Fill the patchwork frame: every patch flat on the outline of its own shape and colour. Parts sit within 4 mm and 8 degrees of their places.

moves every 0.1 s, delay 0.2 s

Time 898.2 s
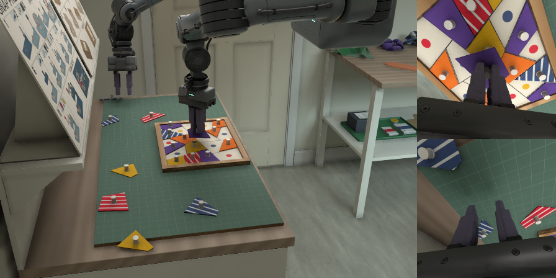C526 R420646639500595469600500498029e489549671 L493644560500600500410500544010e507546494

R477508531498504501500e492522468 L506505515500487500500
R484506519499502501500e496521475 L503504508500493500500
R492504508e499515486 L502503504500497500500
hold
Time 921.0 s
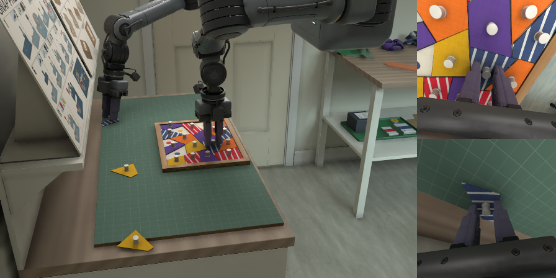C526 R417654602485597479582500443011e486562654 L503653553500600500595500532021e509546490

hold
R502495500 L500497500
R507487501 L500491500
R509481501 L500486499500499500500
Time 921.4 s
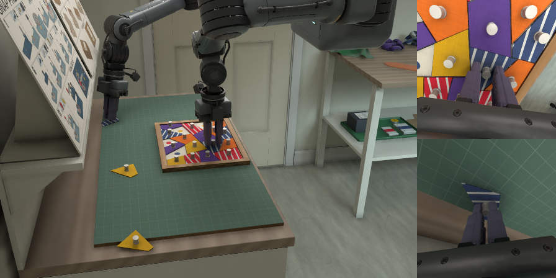C526 R417653602485597479582500443010e486562655 L503652553500600500595500532021e509546490

R508478502e501486513 L500484499500498500500
R508480499 L498486494500493500500
R510485496500500499500 L493489485499485499500
R513492490 L489494472497475498508
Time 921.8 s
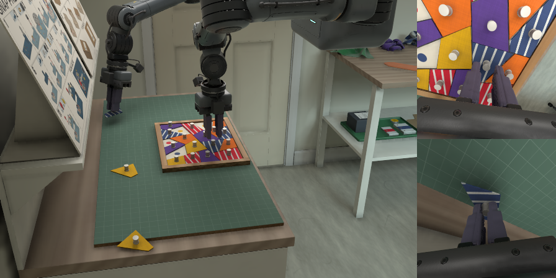C526 R421644603485596479582500443010e487557661 L502646552500600500593500537021e509541488

R514496484500501500500 L484497460497464498500
R518500477500503500500 L480500449497457497500
R524501469500504500500 L478500441497454496500
R529500461500504500500 L476500438498453496500
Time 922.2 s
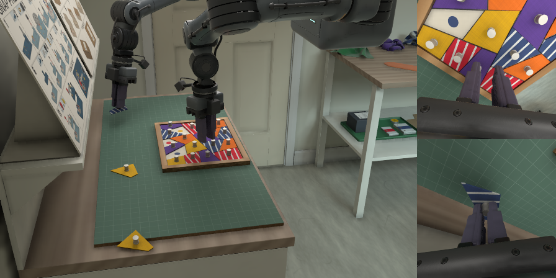C526 R427642596485597479581500441010e487557662 L496644535504600497563499578025e515542476

R533500456500504499500 L475500437498453496500e521500469
R537500453500504499500 L475500437499453495500
R539500451500505500500 L475500437500453496500
R541501451500506500500e495506469 L476501437501453496500
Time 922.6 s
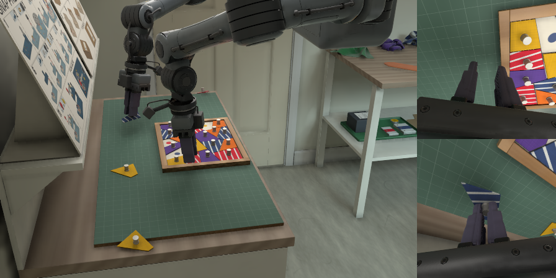C526 R442642577484597480577500436010e486560655 L485644507513599501495499600029e524543462

R542501451500505500500e496505466 L476501437502454496500
R540501455500505500500e498506464 L475502438502454496500
R538502458500505500500e500506464 L475505438503453497500
R534505464500504500500e499496466 L476507440503453498500
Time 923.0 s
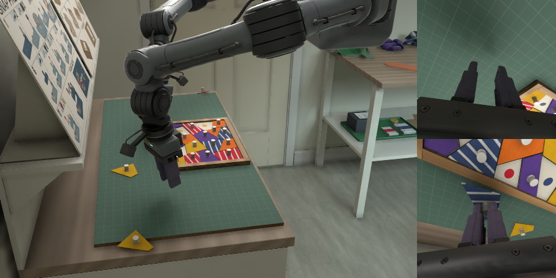C526 R461642556482597482571500430010e485563640 L475644479514598514430500571029e531546455

R528506470e500495470 L477508442504454498500
R520505478500502500500e502500477 L479509450504458499500
R514505486500502499500 L483509460503464500500
R509505492 L488508474502474501500
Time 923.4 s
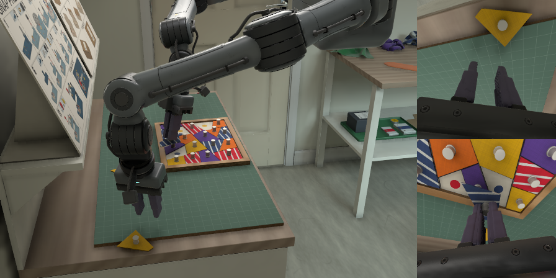C526 R474645542481597482567500426010e485562627 L465648452501596528400500502029e530553457

R504504496 L494506486501486500500
R501502498 L497503495500494500500
L498501499
hold
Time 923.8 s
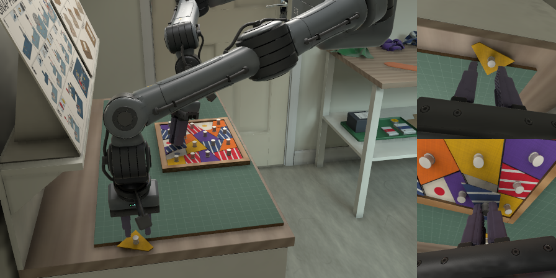C526 R476646540481597483567500426010e486563624 L462650446495596529402500482029e528557460

L500500499
hold
hold
hold
L499500499499500500500
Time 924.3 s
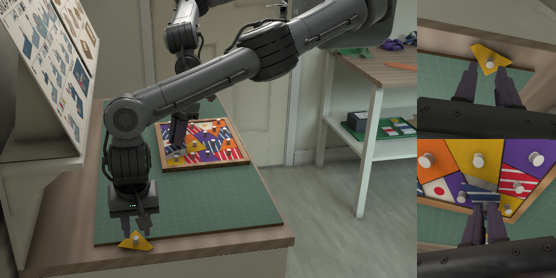C526 R476646540481597483567500426010e486564624 L462650446495596529402500482029e528557460

L498500498498500500500
L497500498498499500500
R500501501 L498501498498499500500
R501505501500501501500 L499505499
R501510502 L500508500
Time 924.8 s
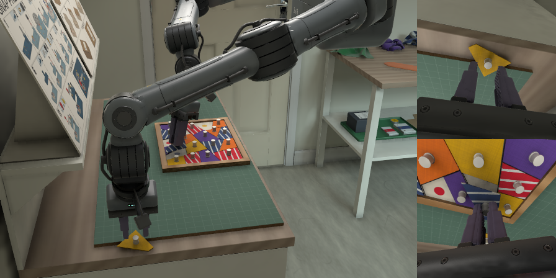C526 R476646540481597483567500426010e486564624 L462650445495596526402500481029e527557460

R501511501 L500509501
R500509501 L500508500
R500506499 L500506500
R499504499 L500504500
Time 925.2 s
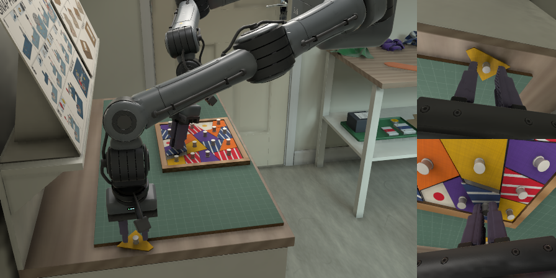C526 R476651541480597483567500425010e487566624 L461654445495597525402500481029e526560462

R499503500
L500501500
R500500500
hold
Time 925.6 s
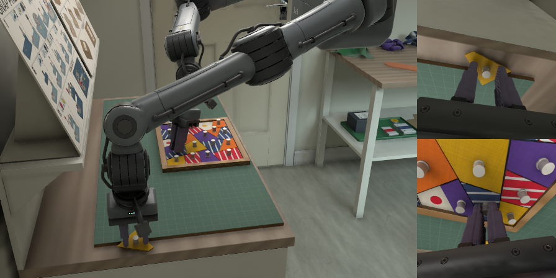C526 R476652541480597483567500425010e487567624 L461655445495597525402500481029e526560463

hold
R500500500
R500500500500500500511 L500500500500500500470
hold
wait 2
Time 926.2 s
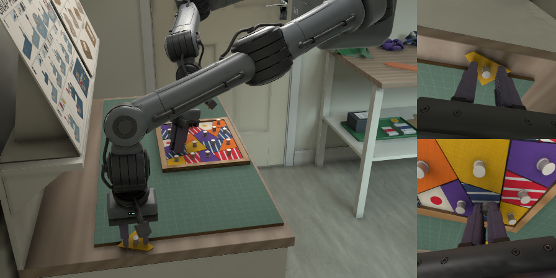C526 R476652541480597483567500425020e487567624 L462655445495597525402500481020e526560463

hold
hold
L500498500
R500495500 L500492500500500499500
R500489500 L500484500
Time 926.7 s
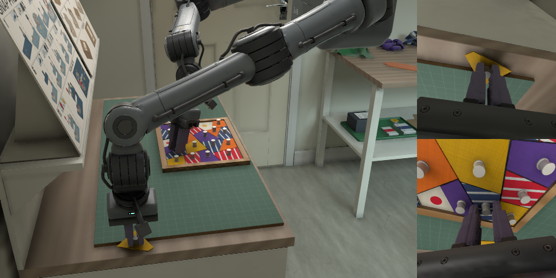C526 R476652541480597483567500425021e487567624 L462655445495597525402500481010e526560462

R499485501 L499478501
R500484502 L501477503
R502488511500499500500 L502480513
R503492521500497500508 L504485525499501500500
